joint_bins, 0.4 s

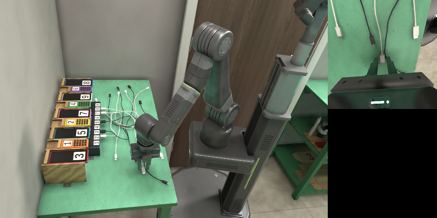R joints -48 35 105 0 40 -59, 377 256 25, 0 0 -100, -96 -29 0, 24. Torso joints 357. Camera 335 989 895, -1 -79 -61, -99 -7 11

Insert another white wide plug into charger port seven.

128 132 129 128 123 126 57 128
